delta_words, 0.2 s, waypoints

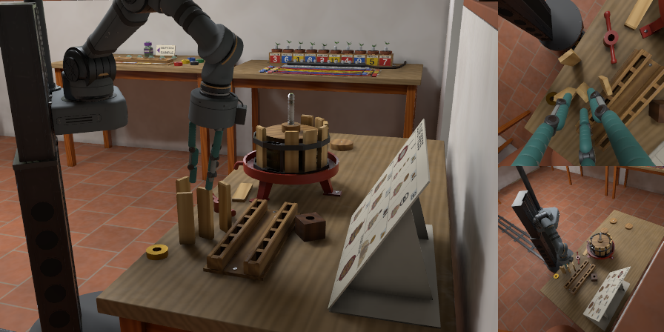R -107 404 1108, -16 98 10, 52 0 86, 36. Base. Camera 556, -1 32 95, 100 2 0

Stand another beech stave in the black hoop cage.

R left 3 down 26 away 2 ccw 1 B500500500
